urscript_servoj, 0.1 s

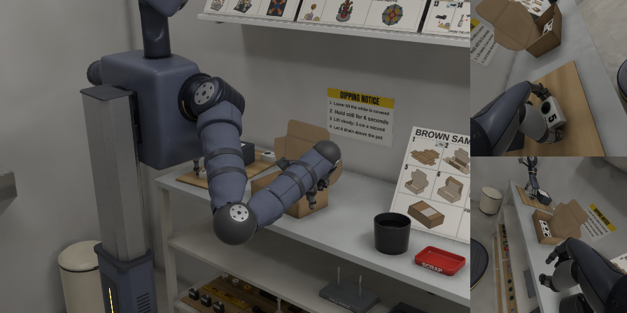R joints -41 42 40 134 89 -73 -49, 291 -320 162, 9 11 -99, 57 81 14, 12, tips 16 28 125, 15 66 125, 7 44 74, -10 40 66, -21 39 60. L joints 54 76 -95 108 85 -19 -37, 410 307 24, 9 6 -99, -52 86 0, 73, tips 15 -3 124, 24 -91 125, 6 -90 125, -10 -40 66, -21 -39 60. Torso joints 841. Base. Camera -806 -1396 878, 58 73 -36, 77 -63 -4
servoj([-0.7235, 0.7302, 0.6962, 2.3378, 1.5613, -1.2810, -0.8499]) # right
rq_move(222) # right
set_thumb([0.016, 0.028, 0.125]) # right
set_index([0.015, 0.066, 0.125]) # right
set_middle([0.007, 0.044, 0.074]) # right
set_ring([-0.010, 0.040, 0.066]) # right
set_little([-0.021, 0.039, 0.060]) # right
servoj([0.9400, 1.3313, -1.6640, 1.8913, 1.4896, -0.3393, -0.6486]) # left
rq_move(62) # left
set_thumb([0.015, -0.003, 0.124]) # left
set_index([0.024, -0.091, 0.125]) # left
set_middle([0.006, -0.090, 0.125]) # left
set_ring([-0.010, -0.040, 0.066]) # left
set_little([-0.021, -0.039, 0.060]) # left
set_torso([0.841])
set_base([0.000, 0.000, 0.0000])

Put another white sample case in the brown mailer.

rq_move(221) # right
set_thumb([0.015, 0.028, 0.125]) # right
servoj([0.9502, 1.3061, -1.6396, 1.8163, 1.7810, -0.4353, -0.8602]) # left
rq_move(64) # left
set_index([0.024, -0.089, 0.125]) # left
set_little([-0.022, -0.039, 0.060]) # left
set_base([0.000, 0.000, -0.0001])
